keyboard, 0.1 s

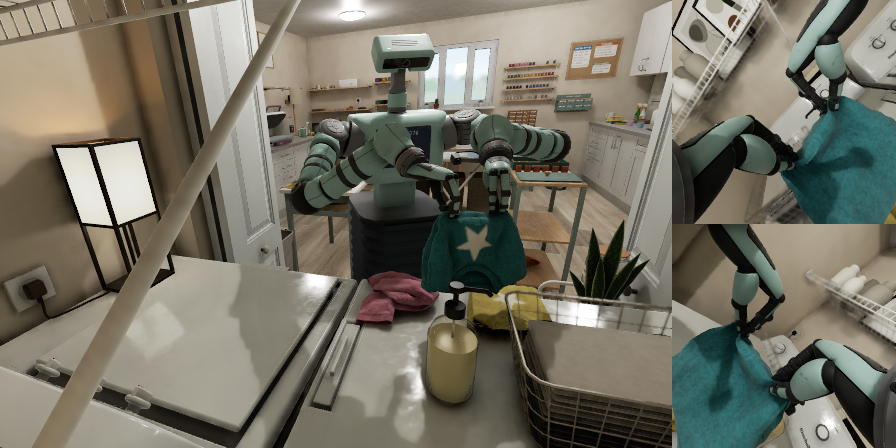R 210 214 600, 21 91 -35, 49 -40 -77, 0, tips 13 33 105, 17 45 106, 4 46 105. L 302 213 612, -8 91 -40, 20 41 89, 0, tips 10 -37 105, 19 -40 105, 3 -49 105. Base. Camera 470, -2 35 94, 100 6 0

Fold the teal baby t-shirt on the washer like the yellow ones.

R> a5 w1 q2 L> a5 w5 q2
